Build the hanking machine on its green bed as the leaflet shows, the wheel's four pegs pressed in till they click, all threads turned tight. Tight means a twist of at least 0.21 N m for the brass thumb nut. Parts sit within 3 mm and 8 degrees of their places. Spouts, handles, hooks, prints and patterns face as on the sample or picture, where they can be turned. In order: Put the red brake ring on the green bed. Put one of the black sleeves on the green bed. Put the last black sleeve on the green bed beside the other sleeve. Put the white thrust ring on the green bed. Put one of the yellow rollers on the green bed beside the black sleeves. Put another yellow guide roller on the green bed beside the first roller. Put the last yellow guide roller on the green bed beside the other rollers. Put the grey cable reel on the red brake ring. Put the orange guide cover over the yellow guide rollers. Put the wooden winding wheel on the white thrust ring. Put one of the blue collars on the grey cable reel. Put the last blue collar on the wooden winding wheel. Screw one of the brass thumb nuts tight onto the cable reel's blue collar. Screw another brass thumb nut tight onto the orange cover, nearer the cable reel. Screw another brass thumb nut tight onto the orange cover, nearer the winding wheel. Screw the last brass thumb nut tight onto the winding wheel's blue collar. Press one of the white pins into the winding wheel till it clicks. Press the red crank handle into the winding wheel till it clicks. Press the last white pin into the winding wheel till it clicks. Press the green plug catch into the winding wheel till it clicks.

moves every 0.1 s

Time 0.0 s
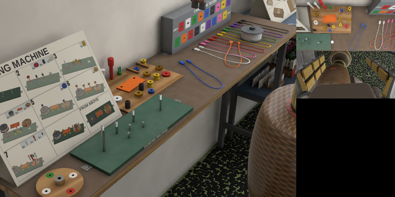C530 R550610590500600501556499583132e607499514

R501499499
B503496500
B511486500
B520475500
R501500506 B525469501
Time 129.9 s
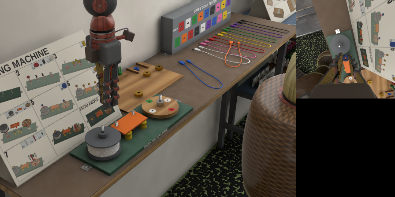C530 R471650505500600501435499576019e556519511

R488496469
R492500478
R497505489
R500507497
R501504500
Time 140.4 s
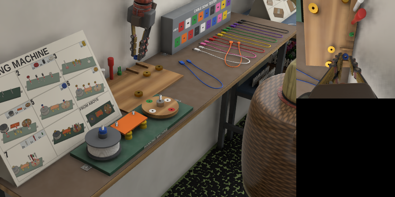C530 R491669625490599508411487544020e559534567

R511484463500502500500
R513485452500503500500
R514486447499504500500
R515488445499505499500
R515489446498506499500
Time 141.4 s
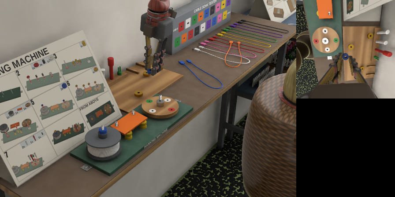C530 R504659572491599510420487558020e574514537

R514494451498505499500
R513495455498504499500
R511496460
R509499469499501500500
R507502478
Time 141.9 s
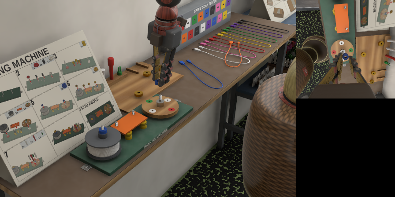C530 R510658551492599509423488562020e580510526

R504506489
R503508496
R502505500
hold
R501498500
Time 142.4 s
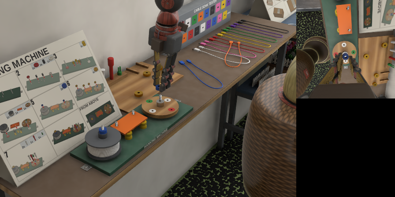C530 R510660549492599508423489562020e579511526

hold
R501499501
R503503505
R504508509
R504512508501500501500
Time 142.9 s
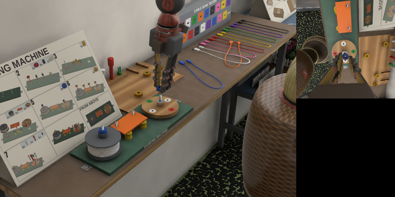C530 R511663551492599508423489562020e578511527

R504513504502500502500
R503512501503500503500
R503510500
R502509499
R502510499
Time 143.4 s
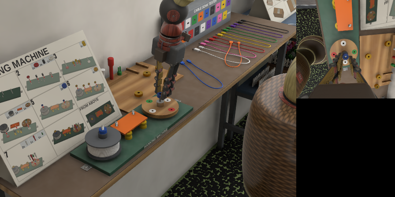C530 R512670552490599511423485562020e575514528

R501510500
R502508500500500501500
R502504500
hold
hold
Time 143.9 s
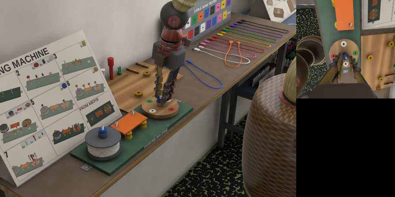C530 R512673552489599512423484562020e572516528

R501500500499500498500
R500500501497500496510
R500501501497500497507
hold
hold
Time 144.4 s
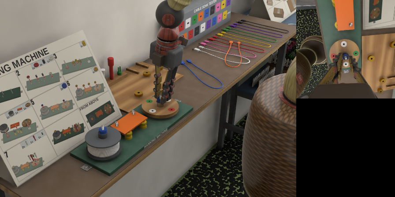C530 R511673552493599508423489562021e570517530

hold
hold
R501497500
R501490500
R501483500
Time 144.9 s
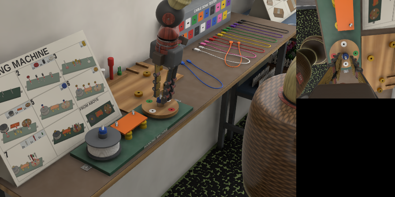C530 R511672552492599509423489562027e571516530

R501476502
R498474504500500500513
R491478513499501499500
R483485524498502498500
R474494534497503497500
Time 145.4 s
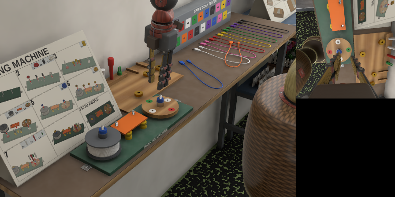C530 R506662559494600507424491564038e574513530

R470500540497504497500
R471507539496504497500
R476512534497504498500
R484518524498503499500
R491521515499502500500
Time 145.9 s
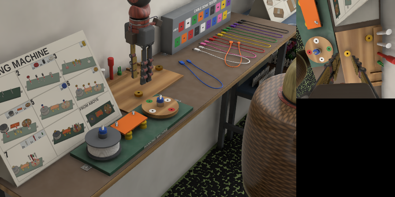C530 R493668576500600501428499569040e560523543

R497519506
R500513502
R501505500
hold
hold
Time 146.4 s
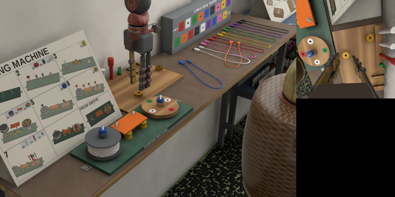C530 R492673576499600501428499569040e556527545

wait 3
R502499501
hold
hold
R501498500
hold
R501501500
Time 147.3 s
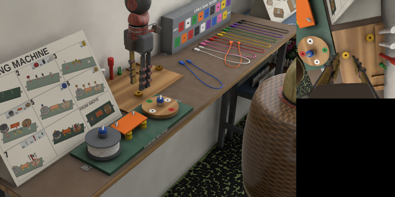C530 R492674577499600501428499569040e556527545

R501507500
R500513500
R500516500
R501515500
R502512500
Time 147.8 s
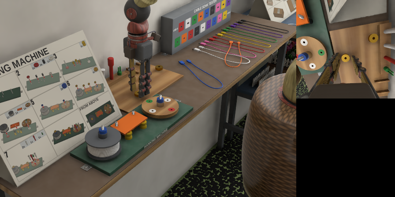C530 R492681577499600501428499569040e552531547

R502506500
hold
hold
R501498501500500500460
hold
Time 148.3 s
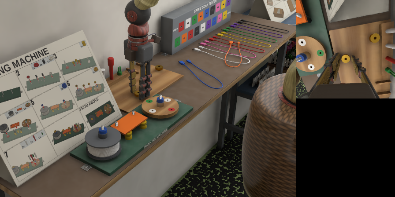C530 R492682577499600501428499569040e552532547

hold
hold
hold
hold
hold
